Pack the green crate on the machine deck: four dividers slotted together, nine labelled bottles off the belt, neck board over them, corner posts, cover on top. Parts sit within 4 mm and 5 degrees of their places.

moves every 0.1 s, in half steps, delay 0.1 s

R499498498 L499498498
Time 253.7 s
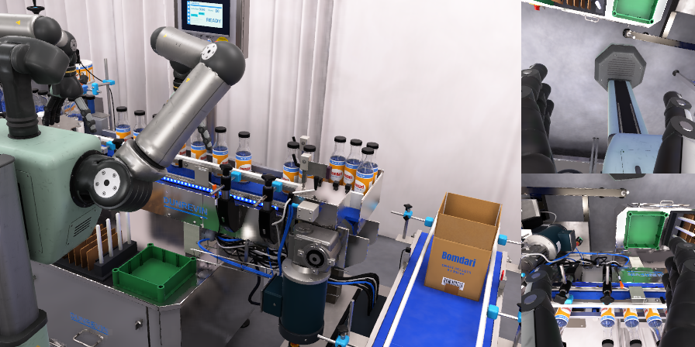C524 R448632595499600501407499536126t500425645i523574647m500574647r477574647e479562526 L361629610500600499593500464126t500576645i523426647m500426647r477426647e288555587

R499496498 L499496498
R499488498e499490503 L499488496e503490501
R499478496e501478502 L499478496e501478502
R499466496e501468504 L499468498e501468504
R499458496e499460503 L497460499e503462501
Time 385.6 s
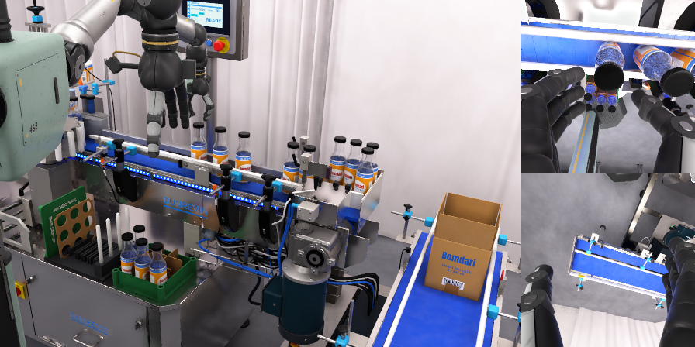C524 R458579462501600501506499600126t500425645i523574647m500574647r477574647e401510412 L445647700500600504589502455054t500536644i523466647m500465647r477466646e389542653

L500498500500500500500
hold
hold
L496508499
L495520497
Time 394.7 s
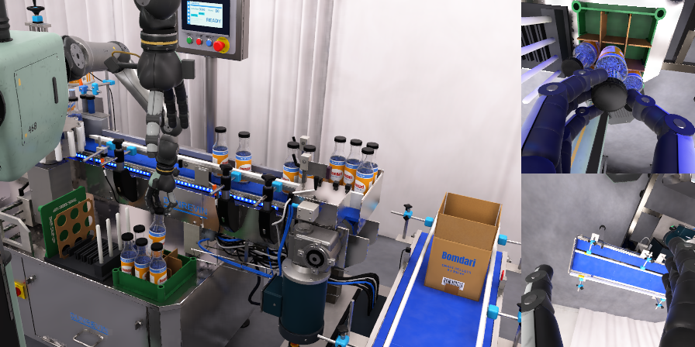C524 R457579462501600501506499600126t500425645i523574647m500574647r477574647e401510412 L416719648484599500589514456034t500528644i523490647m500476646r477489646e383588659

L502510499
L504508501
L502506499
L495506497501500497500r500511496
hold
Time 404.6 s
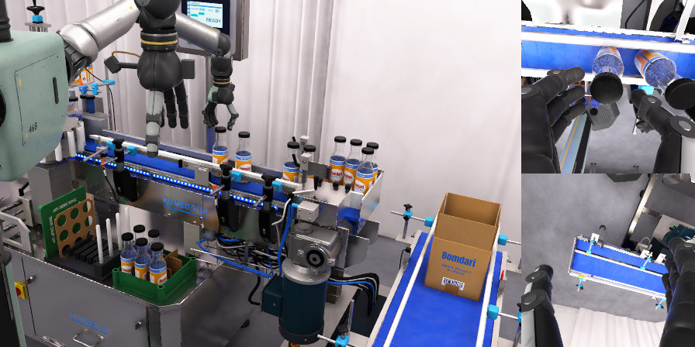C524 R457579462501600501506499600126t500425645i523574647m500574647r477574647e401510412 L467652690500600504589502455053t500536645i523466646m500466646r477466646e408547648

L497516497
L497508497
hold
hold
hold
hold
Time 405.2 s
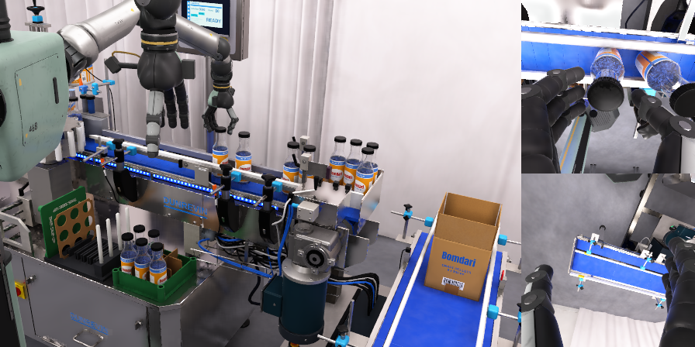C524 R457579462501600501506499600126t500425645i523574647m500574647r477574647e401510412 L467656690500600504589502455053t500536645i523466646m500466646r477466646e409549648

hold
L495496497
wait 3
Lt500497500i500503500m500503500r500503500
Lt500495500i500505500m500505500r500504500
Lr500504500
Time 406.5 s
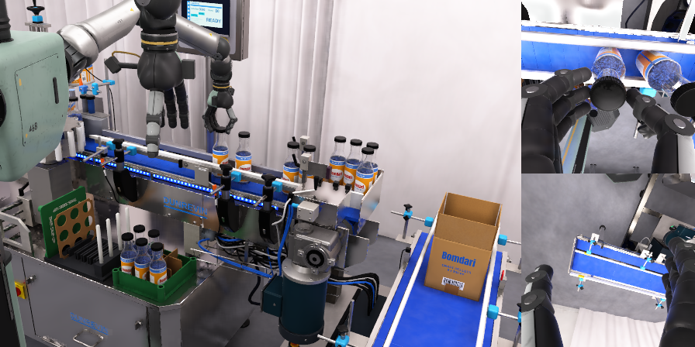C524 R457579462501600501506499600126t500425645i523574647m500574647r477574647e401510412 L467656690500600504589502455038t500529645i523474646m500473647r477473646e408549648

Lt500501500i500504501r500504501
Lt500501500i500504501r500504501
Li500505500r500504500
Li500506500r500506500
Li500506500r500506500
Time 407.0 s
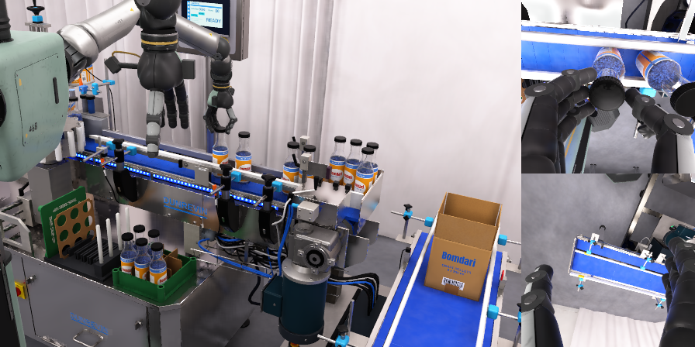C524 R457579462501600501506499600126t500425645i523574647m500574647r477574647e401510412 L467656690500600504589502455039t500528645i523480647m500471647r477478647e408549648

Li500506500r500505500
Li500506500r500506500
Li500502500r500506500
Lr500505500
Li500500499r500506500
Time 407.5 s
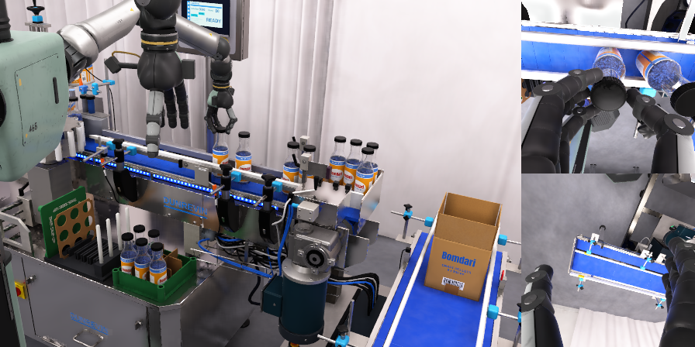C524 R457579462501600501506499600126t500425645i523574647m500574647r477574647e401510412 L467656690500600504589502455040t500529645i523485647m500472647r477486647e408549648

Lt500494498i500505498m500503499r500503498
Lt500484496i500510497m500508499r500506497
Lt500480494i500511496m500509498r500507496
Lt500482494r500508496
Lt500482494i500511496m500508498r500510496
Lm500509498
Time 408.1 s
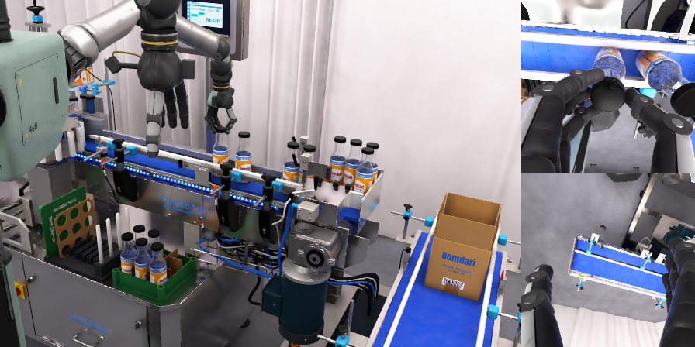C524 R457579462501600501506499600126t500425645i523574647m500574647r477574647e401510412 L467656690500600504589502455035t500526645i523487647m500474646r477488646e408549648

Lt500482494i500512496
Lt500481494
Lt500481493m500510497r500510496
Lt500480493
L497486497i500512495r500511496
L497470497t500479492i500513495
L497446497499500498500m500511497
L497420497t500478492
L489404491t500476491i500514494m500512497r500512495
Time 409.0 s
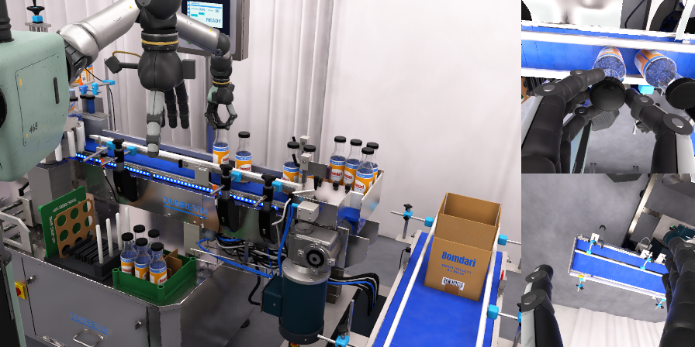C524 R458579462501600501506499600126t500425645i523574647m500574647r477574647e401510412 L467650690500600504589502455034t500526645i523487647m500474646r477488646e407546648

L475404483499500504500
L455422466e463458496
L434446448499500504500
L418472439
L413490434499500503500
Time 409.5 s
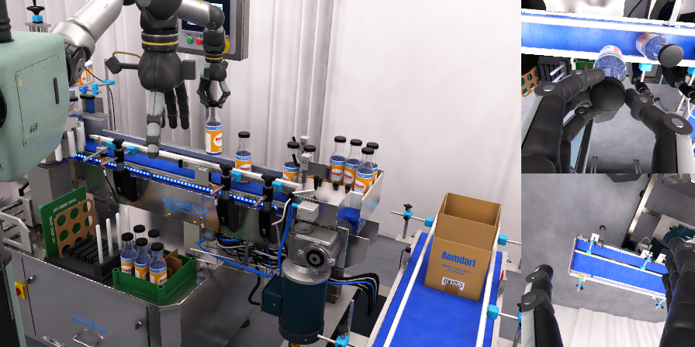C524 R458579462500600501506499600126t500425645i523574647m500574647r477574647e401510412 L459629683498600504589503455034t500526645i523487647m500474646r477488646e394533647

L415506433
L422524435
L429546439
L441566448
L453580453
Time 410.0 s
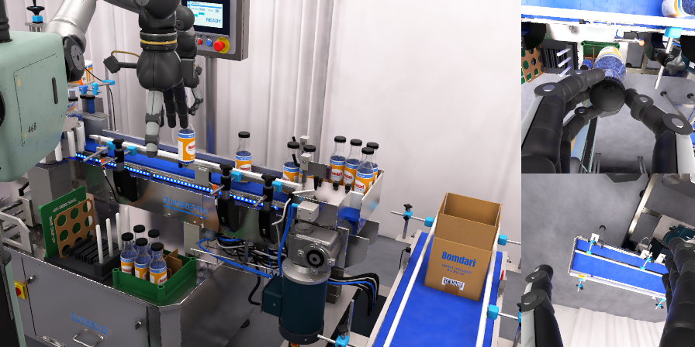C524 R457579462501600501506499600126t500425645i523574647m500574647r477574647e401510412 L437634666498600504589504455034t500526645i523487647m500474646r477488646e371532650

L465586457
L475590456
L486592456
L494592456
L498594456
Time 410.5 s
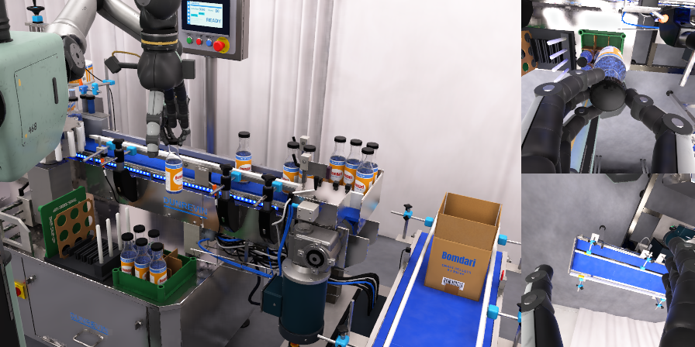C524 R457579462501600501506499600126t500425645i523574647m500574647r477574647e401510412 L429658655497600503589504455034t500526645i523487647m500474646r477488646e370542655

L499594458
L499594458
L497594459m500513496
L492592465502498499500
L485594469
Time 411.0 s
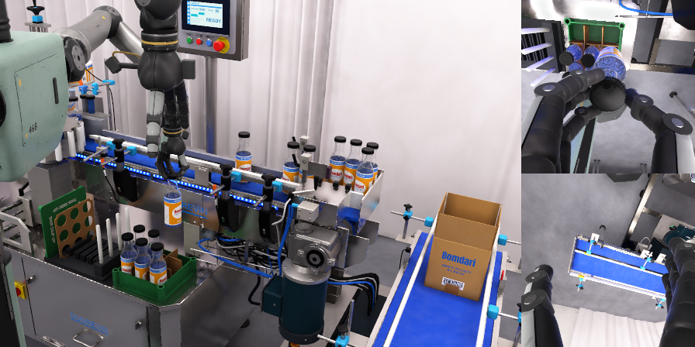C524 R457579462501600501506499600126t500425645i523574647m500574647r477574647e401510412 L429685644497600503589504455034t500526645i523487647m500474646r477488646e379564660

L482592478498500501500
L485584492494500502500
L496572506491500503500
L499558511491500503500
L503538508492500503500
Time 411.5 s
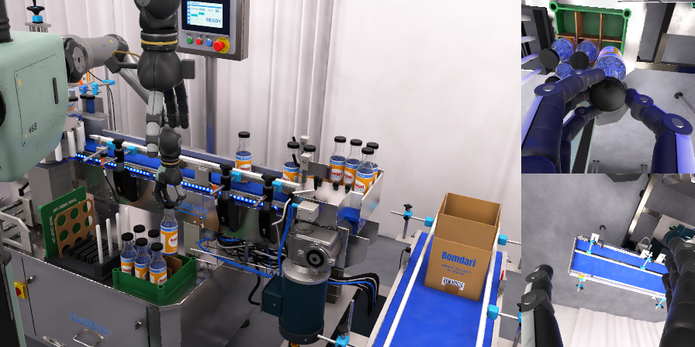C524 R457579462501600501506499600126t500425645i523574647m500574647r477574647e401510412 L426710640495600499590504456034t500526645i523487647m500474646r477488646e382584660

L501520504
L500506500498500501500
hold
hold
hold
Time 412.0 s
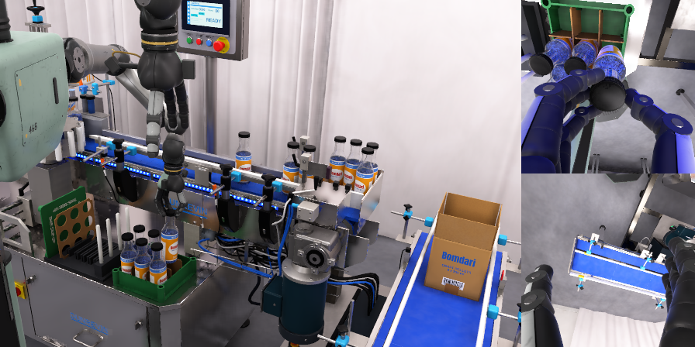C524 R457579462501600501506499600126t500425645i523574647m500574647r477574647e401510412 L427717642493600495590504456034t500526645i523487647m500474646r477488646e382590659

L497496499
hold
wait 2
L499496498
L499500498
L499506498
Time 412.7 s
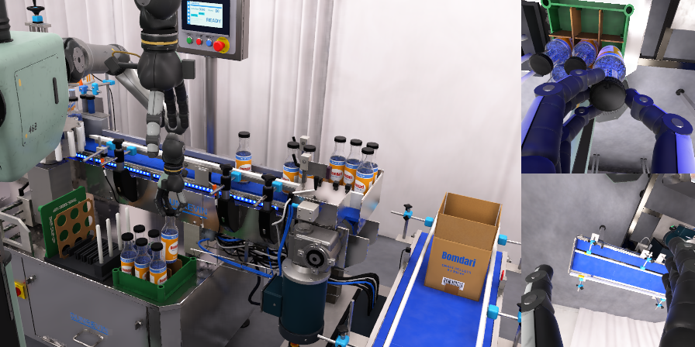C524 R457579462501600501506499600126t500425645i523574647m500574647r477574647e401510412 L427716642493600495590504456034t500526645i523487647m500474646r477488646e382590659

L499510498501500497500
L499512498
L498512501
L501508502
L500506500
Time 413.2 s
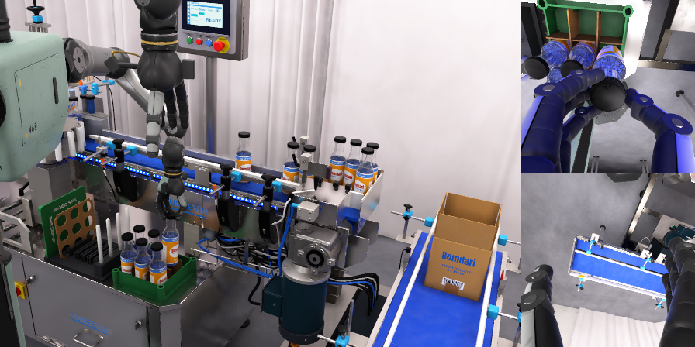C524 R457579462501600501506499600126t500425645i523574647m500574647r477574647e401510412 L427720642494600495590503456034t500526645i523487647m500474646r477488646e382593658

L499508498
L497506497
L497500497502500499500
hold
hold
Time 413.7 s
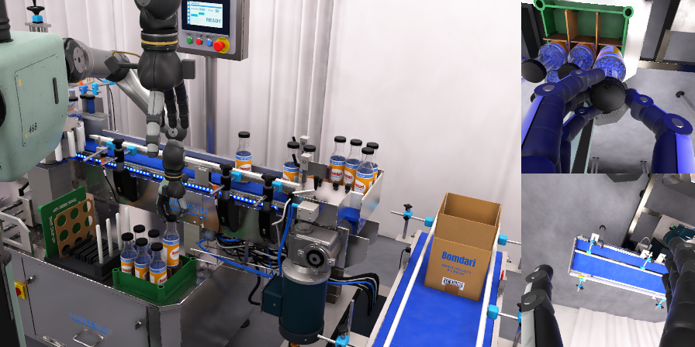C524 R457579462501600501506499600126t500425645i523574647m500574647r477574647e401510412 L427722642494600496590503456034t500526645i523487647m500474646r477488646e383595658

hold
hold
L494502494504500499500
L487508487505500496500
L484514484507502496500
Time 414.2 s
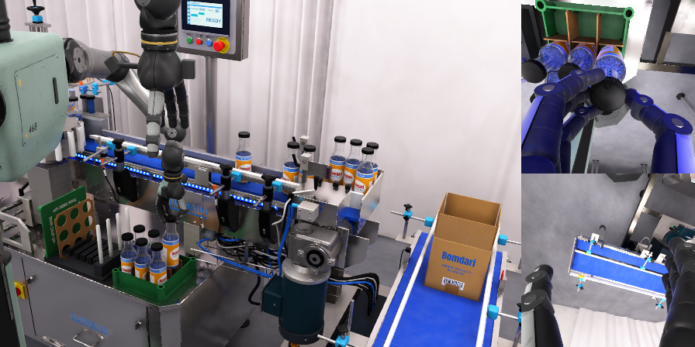C524 R457579462501600501506499600126t500425645i523574647m500574647r477574647e401510412 L427723641495600498590503456034t500526645i523487647m500474646r477488646e383595658

L485518486509502495500
L489524487507500496500
L494532487506500498500
L497542492
L501548496
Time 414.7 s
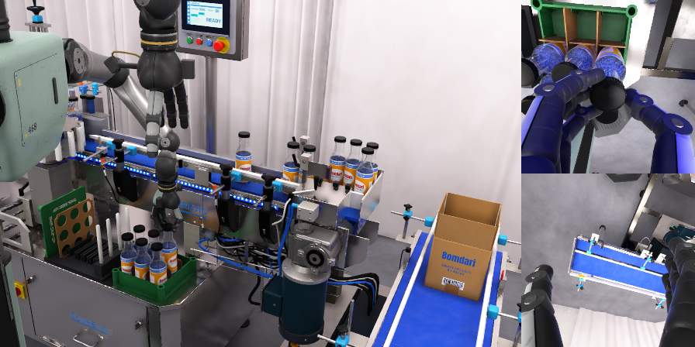C524 R457579462501600501506499600126t500425645i523574647m500574647r477574647e401510412 L424731638498600504589504455034t500526645i523487647m500474646r477488646e382600657

L501540497
L501526496
L499510498t500477491i500513495m500514495r500511496
L499500498
hold
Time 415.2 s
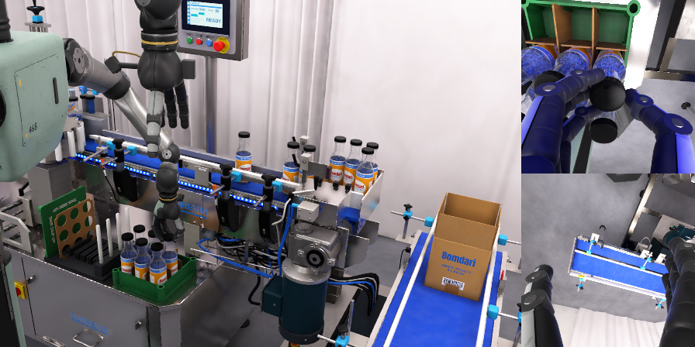C524 R457579462501600501506499600126t500425645i523574647m500574647r477574647e401510412 L425739638498600504589504455034t500526645i523487647m500474646r477488646e383608653

hold
hold
hold
hold
L497498499502498499500
hold
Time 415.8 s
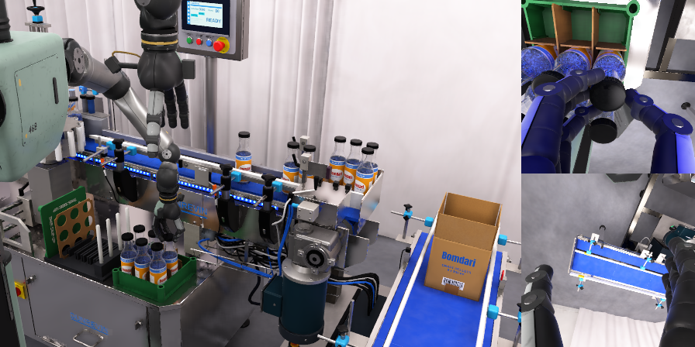C524 R457579462501600501506499600126t500425645i523574647m500574647r477574647e401510412 L425739638498600504589504455034t500526645i523487647m500474646r477488646e383608653

L497502499
L499504498
L499502498
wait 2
Lt500488496i500507498m500507498r500506498
Lt500501500i500501500m500501500r500501500
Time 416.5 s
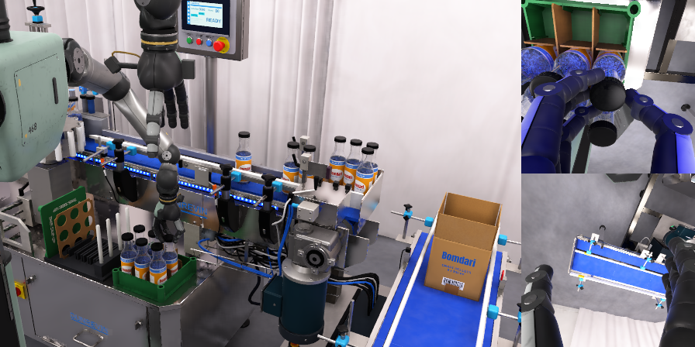C524 R457579462501600501506499600126t500425645i523574647m500574647r477574647e401510412 L425740638498600505590504456034t500526645i523487647m500474646r477488646e383609653

Li500499500m500499500r500499500
hold
L497500499t500499500i500499500m500499500r500499500
Lt500501500i500499500m500499500r500499500
Lt500504500i500495500m500495500r500495500
Lt500509500i500487499m500490500r500487499
Lt500507500i500483499m500492501r500485499
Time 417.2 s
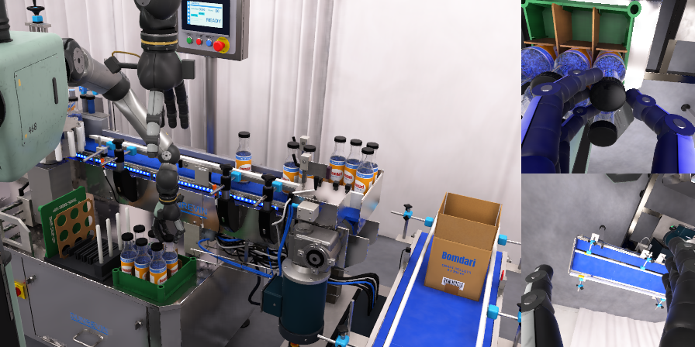C524 R457579462501600501506499600126t500425645i523574647m500574647r477574647e401510412 L425740638498600505590504456040t500529645i523484647m500471646r477486647e383609653

Lt500504500i500485499m500494501r500482499
Lt500499500i500493500m500496501r500491500
Li500499500r500497500
Lt500497500r500501501
Lr500502501
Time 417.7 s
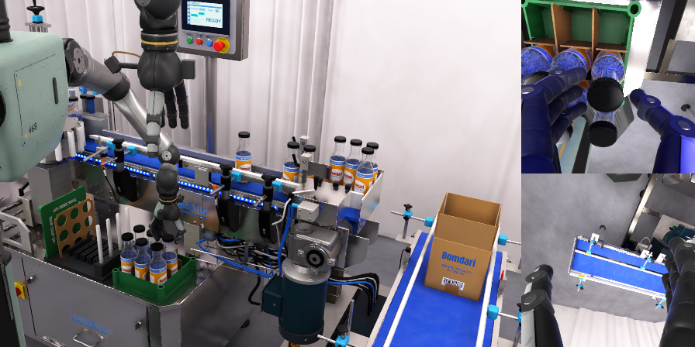C524 R457579462501600501506499600126t500425645i523574647m500574647r477574647e401510412 L425741638498600505590504456054t500534645i523468646m500462647r477468646e383610653

hold
Lr500501500
Lm500500499
hold
L497488499
L497470499m500501500
L493444504
L481418513
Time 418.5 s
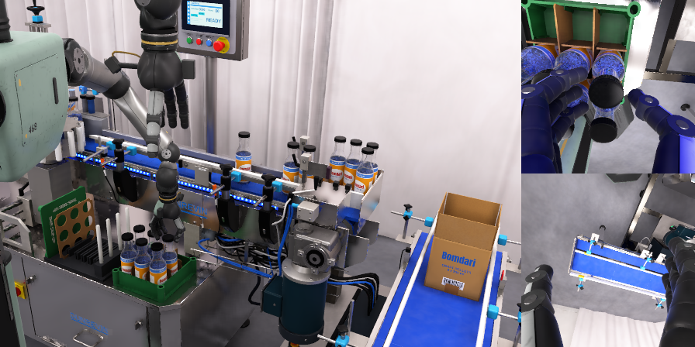C524 R457579462501600501506499600126t500425645i523574647m500574647r477574647e401510412 L425738638498600504590504456052t500533645i523469646m500463646r477470647e382607654

L461408523502500499500m500501500
L446412533501500497500m500502500
L439418539m500503500
L436418542m500503500
L436416542501502497500m500503500
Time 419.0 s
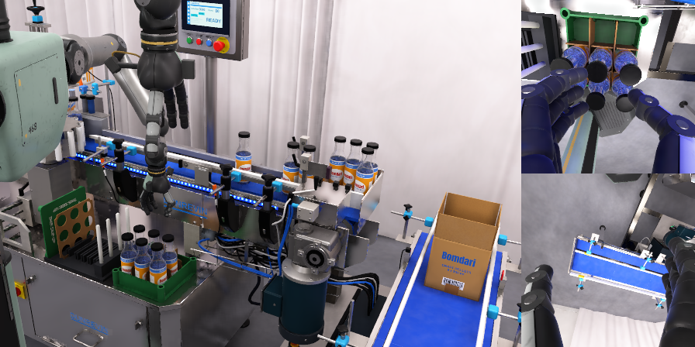C524 R457579462501600501506499600126t500425645i523574647m500574647r477574647e401510412 L414715645499600506590503456050t500532645i523469646m500465646r477470647e380579661

L440414541m500503500
L450410540m500503500e495388478
L465406539499502498500
L484400539
L504398537500502500500
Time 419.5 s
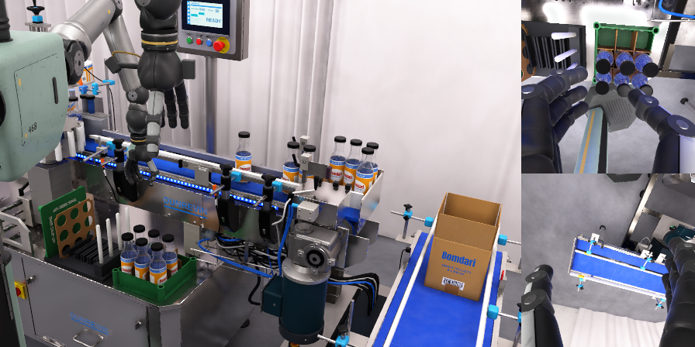C524 R457579462501600501506499600126t500425645i523574647m500574647r477574647e401510412 L401691657501600507589502455046t500532645i523469646m500469646r477470647e379546656

L525400532500504500500
L542404524500504500500
L552406523498504501500
L558410527498504501500
L560418535498506501500
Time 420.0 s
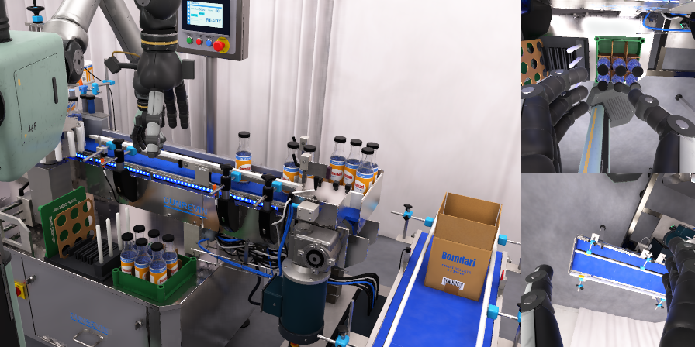C524 R457579462501600501506499600126t500425645i523574647m500574647r477574647e401510412 L409664665502600506588502452046t500532645i523469646m500469646r477470647e377524645

L561426545498506501500
L566440558498506501500
L568458570500506500500
L564478580500506500500
L561494587498506501500
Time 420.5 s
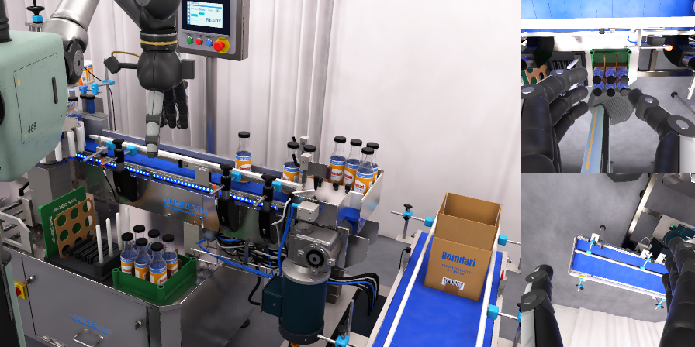C524 R457579462501600501506499600126t500425645i523574647m500574647r477574647e401510412 L427647680501600505585501447046t500532645i523469646m500469646r477470647e382520641

L556502587500506500500
L551504578500504500500
L539502561500504500500
L524500541
L511498522
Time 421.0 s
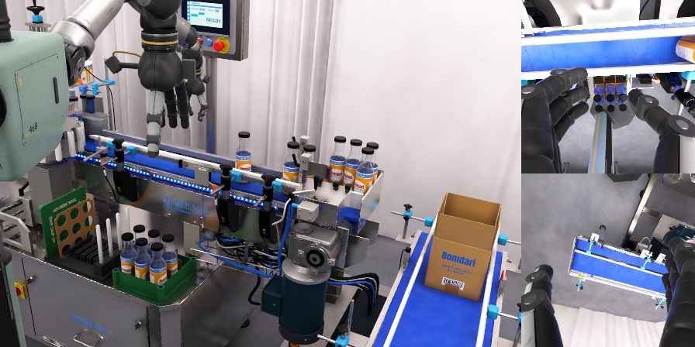C524 R458579462501600501506499600126t500425645i523574647m500574647r477574647e401510412 L442647702500600503582502443046t500532645i523469646m500469646r477470647e397533646

L502496506
hold
hold
L497498499
B502499501
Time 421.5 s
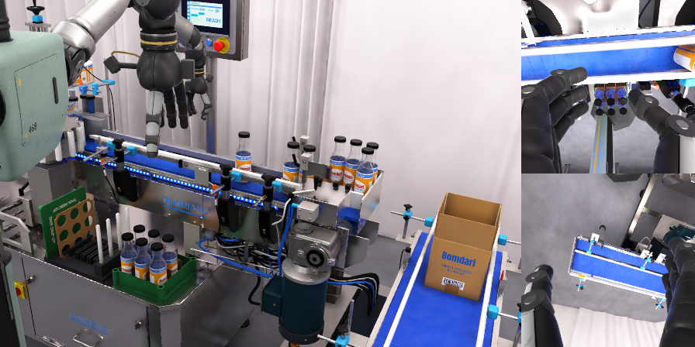C524 R457579462501600501506499600126t500425645i523574647m500574647r477574647e401510412 L444647705501600503582501442046t500532645i523469646m500469646r477470647e399535647

B508496502
B516492504
B524488507
B532484510
B539480511
